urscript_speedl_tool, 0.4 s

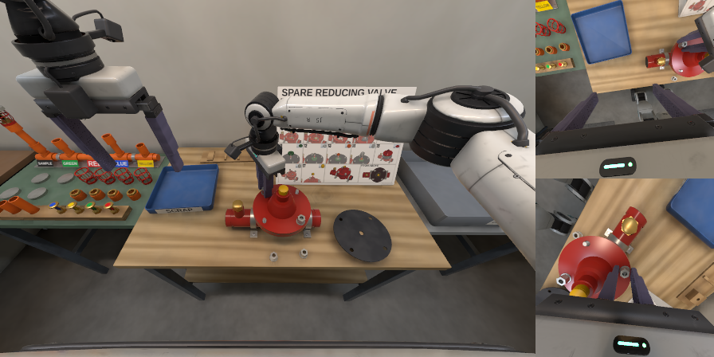R -9 439 349, 0 100 0, -48 0 87, 27. L -249 245 260, 0 100 0, 100 0 -1, 128. Base. Head 0 48. Camera 563, 0 74 67, 100 0 0

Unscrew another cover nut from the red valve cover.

speedl(in_tool([0.000, -0.001, 0.001, 0.00, 0.00, 0.00]), a=5) # right
rq_move(255) # right
speedl(in_tool([0.000, 0.000, 0.000, 0.00, 0.00, 0.00]), a=5) # left
rq_move(0) # left
set_base([0.000, 0.000, 0.000])
set_head([0.00, 0.00])
